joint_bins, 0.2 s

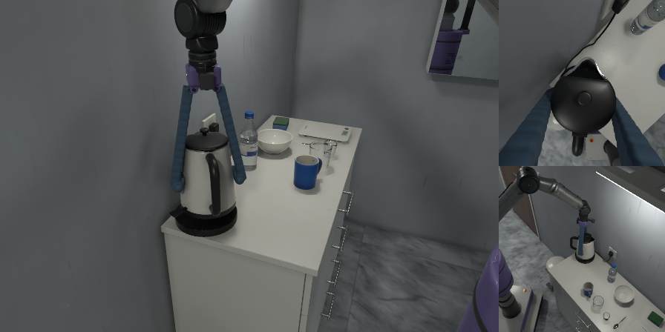R joints 68 45 90 0 45 -150, 320 -711 139, -1 1 -100, -99 14 1, 140. Torso joints 255. Camera 559 97 630, -36 -81 -47, -92 40 2

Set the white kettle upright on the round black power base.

126 130 130 128 123 122 152 128
